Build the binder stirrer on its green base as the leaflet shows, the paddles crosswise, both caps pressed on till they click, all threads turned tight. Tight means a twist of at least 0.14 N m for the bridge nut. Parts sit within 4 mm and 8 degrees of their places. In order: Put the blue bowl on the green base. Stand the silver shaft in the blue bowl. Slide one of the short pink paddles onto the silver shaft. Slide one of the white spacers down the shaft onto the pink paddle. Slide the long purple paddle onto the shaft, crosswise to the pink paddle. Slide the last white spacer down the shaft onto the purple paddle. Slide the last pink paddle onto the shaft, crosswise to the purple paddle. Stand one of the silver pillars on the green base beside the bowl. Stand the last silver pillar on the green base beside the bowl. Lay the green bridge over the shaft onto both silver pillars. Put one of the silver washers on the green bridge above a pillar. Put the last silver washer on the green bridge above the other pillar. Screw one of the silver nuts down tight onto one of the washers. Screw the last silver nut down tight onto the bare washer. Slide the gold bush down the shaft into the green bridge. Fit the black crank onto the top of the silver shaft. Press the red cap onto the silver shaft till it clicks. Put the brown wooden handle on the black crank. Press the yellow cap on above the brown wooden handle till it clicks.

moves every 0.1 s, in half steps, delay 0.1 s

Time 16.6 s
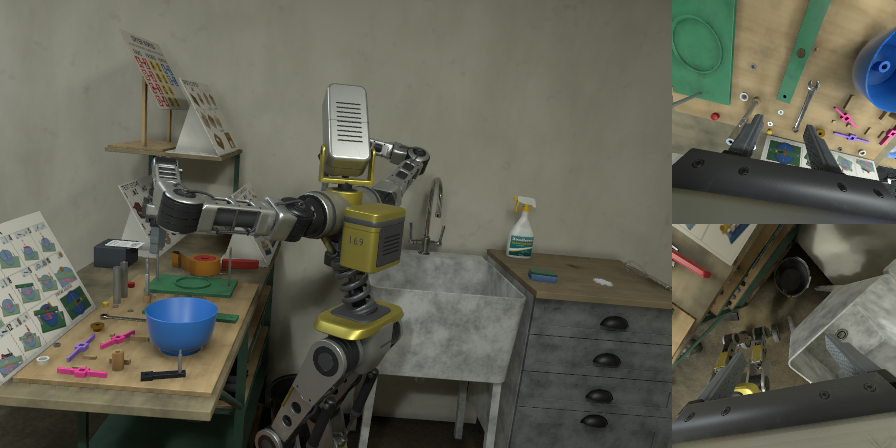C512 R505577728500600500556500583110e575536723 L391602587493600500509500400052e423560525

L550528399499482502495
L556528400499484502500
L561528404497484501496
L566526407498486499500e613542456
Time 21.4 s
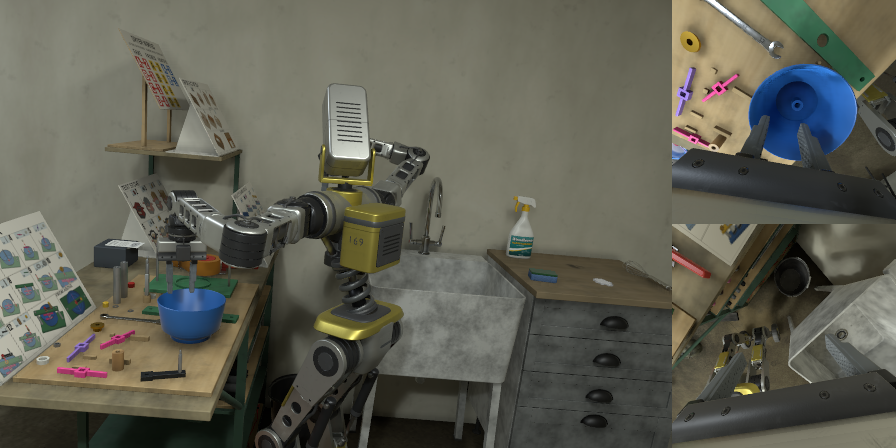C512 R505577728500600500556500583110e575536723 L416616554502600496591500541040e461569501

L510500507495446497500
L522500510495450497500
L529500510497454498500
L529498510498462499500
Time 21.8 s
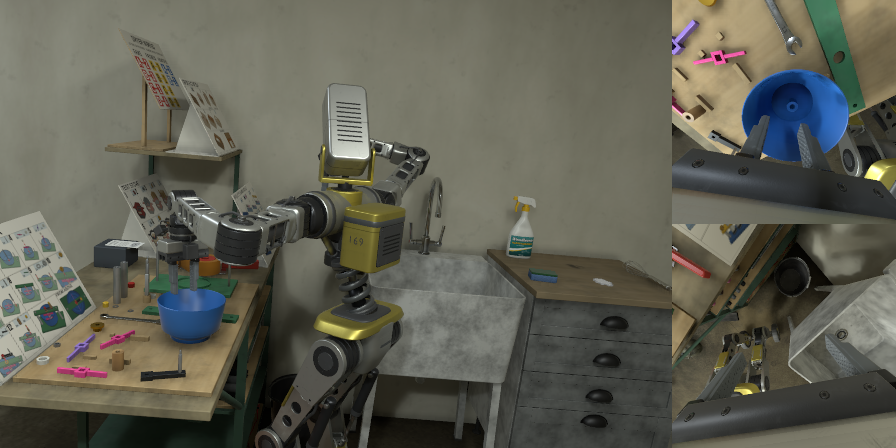C512 R505577728500600500556500583110e575536723 L419616556506600494569500573040e459568502

L523498509498474499500
L513500506499488497500
hold
hold
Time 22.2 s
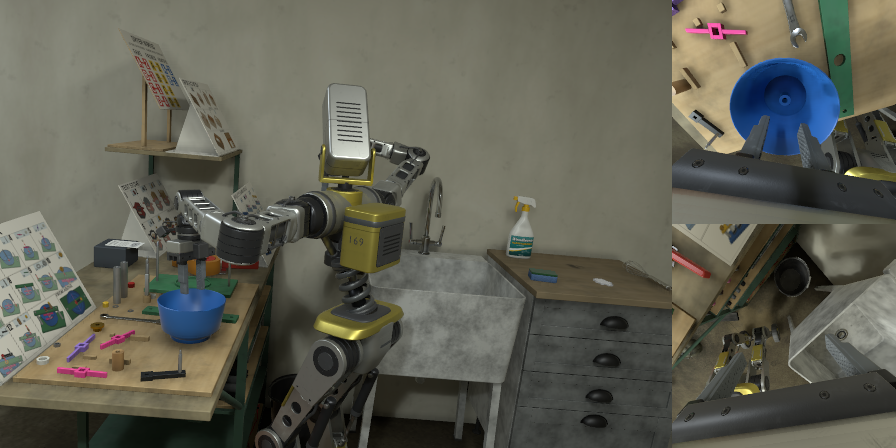C512 R505577728500600500556500583110e575536723 L423616557508599494556500583040e460568502

L498500499500500500500
hold
L500500500
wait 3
L500520500e502506497
L500542500
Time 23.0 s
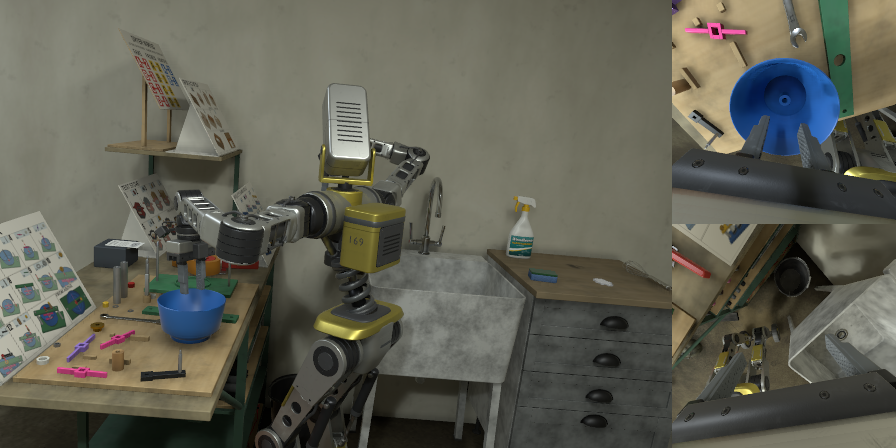C512 R505577728500600500556500583110e575536723 L423616557509599494556500583040e460568502

L500562500
L500576500
L500582500
L500578500
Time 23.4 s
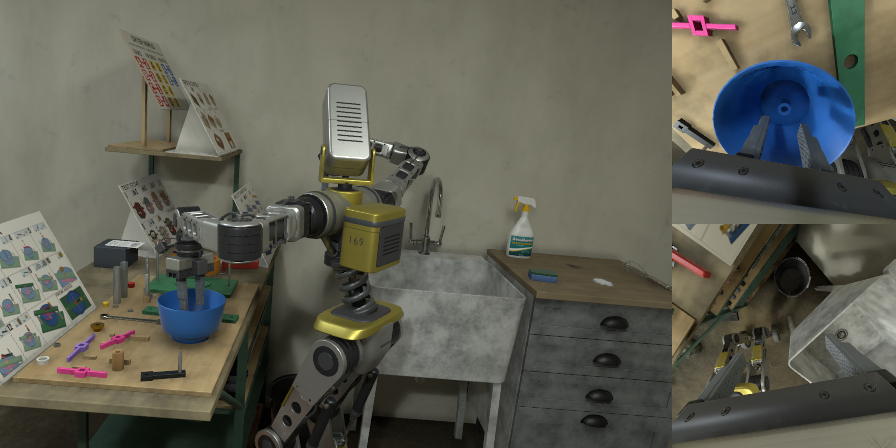C512 R505577728500600500556500583110e575536723 L423629557509599494556500583040e459567502

L500560500e485504504
L500538500
L500518500
hold
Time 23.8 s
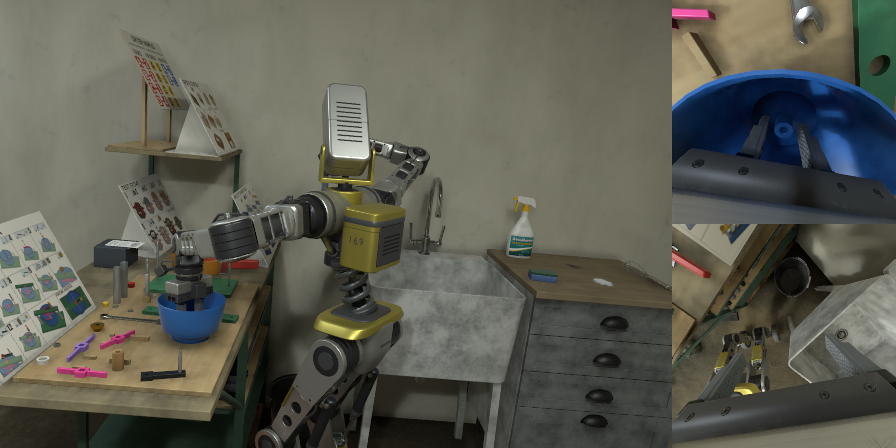C512 R505577728500600500556500583110e575536723 L423642557509599494556500583040e456567503

hold
L500500500500500500460
hold
hold
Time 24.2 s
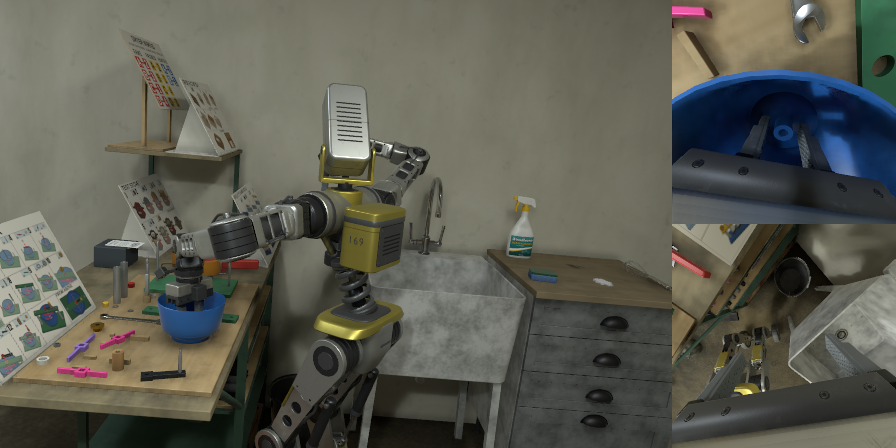C512 R505577728500600500556500583110e575536723 L423643557509599494556500583028e456567503

hold
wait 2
L499482502
L497460505500502500500
L487436515500506500500
